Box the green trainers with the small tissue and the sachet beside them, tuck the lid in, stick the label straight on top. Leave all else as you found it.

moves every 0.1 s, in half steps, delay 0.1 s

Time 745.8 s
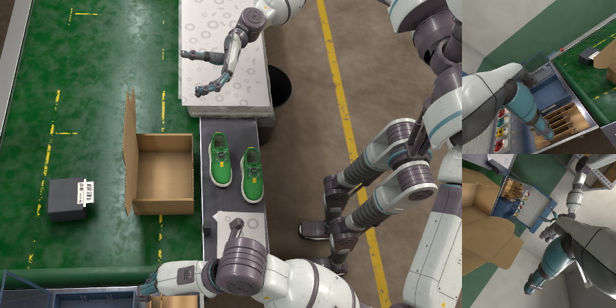C559 R492773472405503470530498405119t521486652i530630654m506630654e612762596 L488769313500600501600500503119t521513652i530370654m506370654e614762286

R498564548447534434500e526504508
R503566545449534437500
R506562543452534442500
R509562539454532446500e520502507
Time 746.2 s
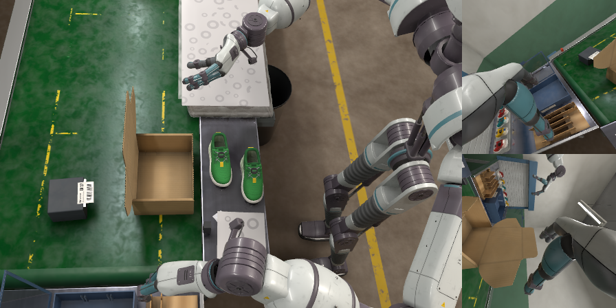C559 R492789484413546485489451414119t521486652i530630654m506630654e619764598 L488769313500600501600500503119t521513652i530370654m506370654e614762286

R511558535457530451500e517500506
R512554532462530455500e517500506
R514550531467528459500e516502504
R514544529471526466500e514500504
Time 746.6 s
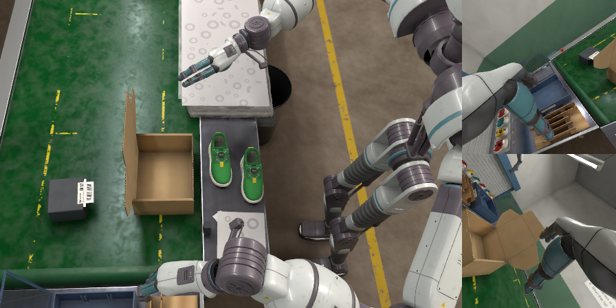C559 R495801490428568485456439434119t521486652i530630654m506630654e622764599 L488769313500600501600500503119t521513652i530370654m506370654e614762286

R514542524473524469500e512500505
R512534521478522474500e511500503
R512530516482518478500e508500502
R510524513485514483500e506500503
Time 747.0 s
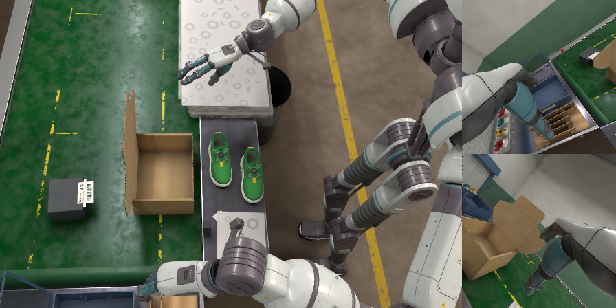C559 R498810495443580482432441457119t521486652i530630654m506630654e624764600 L488769313500600501600500503119t521513652i530370654m506370654e614762286

R509520511490512487500e504500502
R505512509493508492500
R504502502497504495500
R503504501
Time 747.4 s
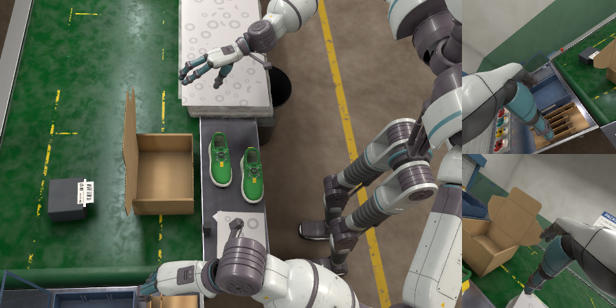C559 R500814498449583479423445468119t521486652i530630654m506630654e626764600 L488769313500600501600500503119t521513652i530370654m506370654e614762286

R500500500500500500500
hold
hold
R502500508501504495500t500501500 L512514512499500503500
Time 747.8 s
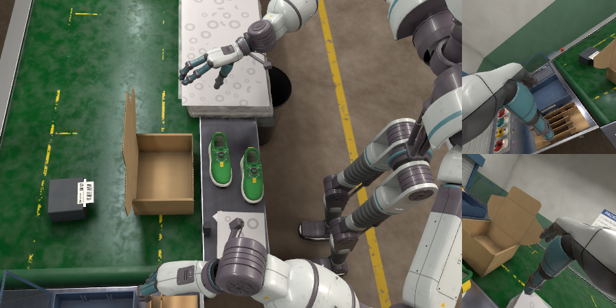C559 R500815498450584479422446468119t521486652i530630654m506630654e626764600 L488769313500600501600500503119t521513652i530370654m506370654e614762286

R505502516503510489500t500506501i500496501m500498500 L524534525500500507500
R509502527504518484500t500501500i500499500 L540558541499500514500
R514502536506522478500t500502501i500497501m500495500 L553572550499500519500
R515502542506524475500t500504500i500495500m500495500 L561582557499500519500t500499500i500501500m500501500
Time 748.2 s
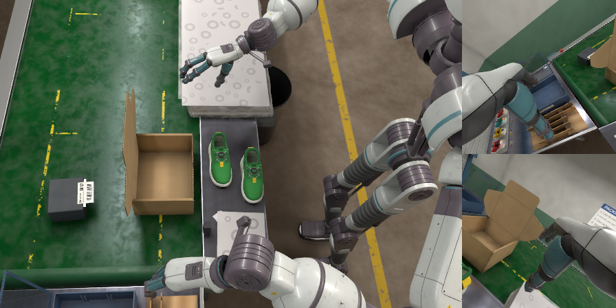C559 R501815501454587484417452473117t522490653i530627654m506629654e625761601 L492776318495600500600505504119t521513652i530370654m506370654e622764284

R515502542505526474500t500508501i500493501m500494500 L560584560499500519500
R511504542507526473500t500506500i500496500m500495500 L559586561499500519500t500495501i500503501m500503500
R510506541507524473500t500505500i500496500m500495500 L556586560500502521500t500499500i500501500m500501500
R508504530507518480500t500505500m500495500 L558586559500502521500
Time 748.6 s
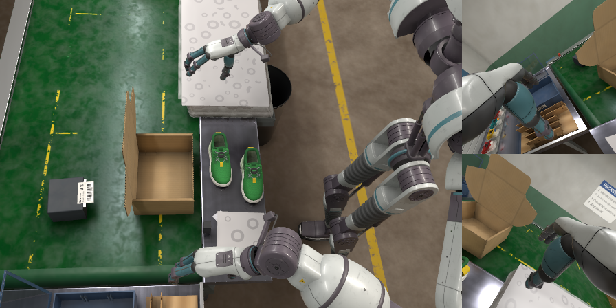C559 R505816510469595494406469488105t522496653i530621655m506622654e623756602 L504793330481598499598519504119t522512652i530372654m506371654e641770281

R507502519504512486500i500496500m500495500 L559586558499500519500t500501500m500501500
R503500510i500497500m500495500 L559584558499500519500t500501500i500499500m500501500
Rt500507500i500497500m500498500 L558586559499500519500t500499501i500500501
Rt500501500i500501500m500499500 L558586559499500519500t500500501
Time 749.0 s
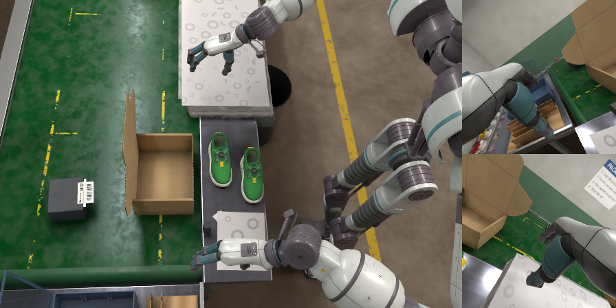C559 R507817515479598499402479496095t522501653i530616655m506616654e622755602 L515810342467594499594533503119t522512652i530372654m506372654e658783287

Rt500502500i500500499m500499500 L558586559499500519500
Rt500497500i500499500 L559586558498500520500
L559588558498498520500t500499500m500501500
L559590558498498520500t500497501i500499500
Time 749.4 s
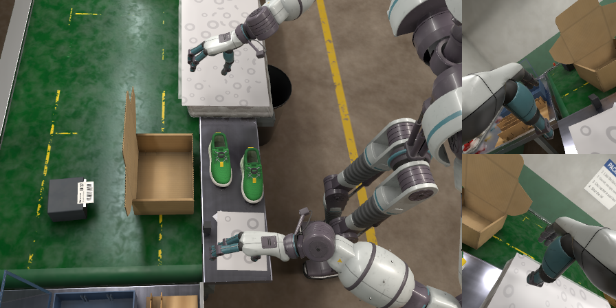C559 R507817515479598499402479496091t522503653i530615654m506615654e622755602 L527827354454589499589546503117t522511653i530375655m506373654e678801303

L557588557499500519500t500499500
L558588559499500519500
L557588557499500519500m500501500e598544656
L552582553499500519500e584530648
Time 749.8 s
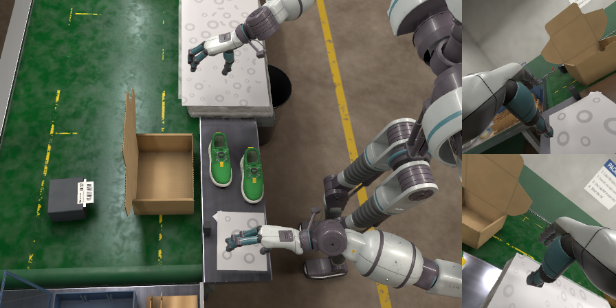C559 R507817515479598499402479496092t522502653i530614655m506615654e622755602 L539844366442581498581558503115t522509653i530374655m506373654e701816332

L546572547498500517500e569522645
L541566543499500514500e556518652
L536560534499500510500e543512653
L521558525500500507500t507514498
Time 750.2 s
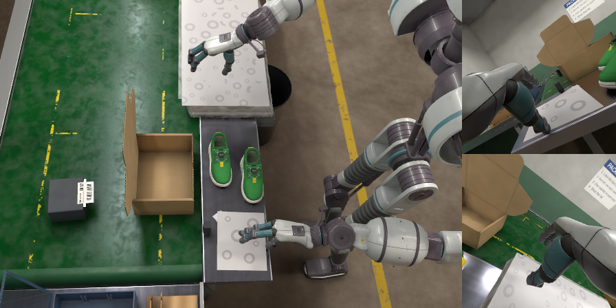C559 R507817515479598499402479496092t522502653i530614655m506615654e622755602 L549856376432573497573568503103t515497655i530374655m506374654e716820360

L505546513t511527497
L493536504505498504500t518538496
Lt520547495
L487530498t523553492
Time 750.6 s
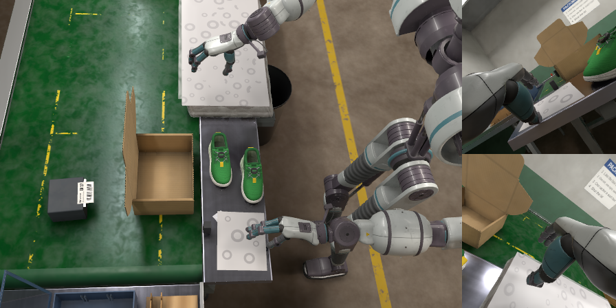C559 R507818515479598499402479496092t522502653i530614655m506615654e622755602 L553860380431572496572569500082t505477654i530374655m506374654e720820372

Lt526557489
Lt530559487
Lt534559486
R492496498 Lt532559485
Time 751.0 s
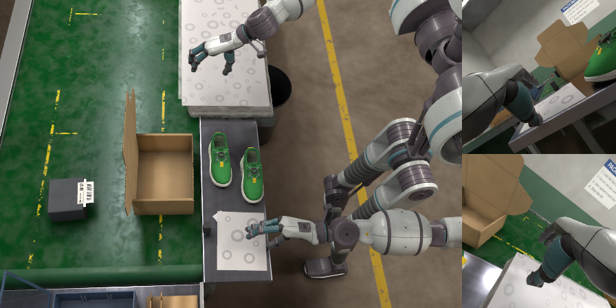C559 R507817516479598499402479496092t522502653i530614655m506615654e622755602 L552859379430572495572570499087t506481654i530374655m506374654e720820371

R490494499 Lt532561483
R490494499 Lt532563481
Lt531565480
Lt533565478
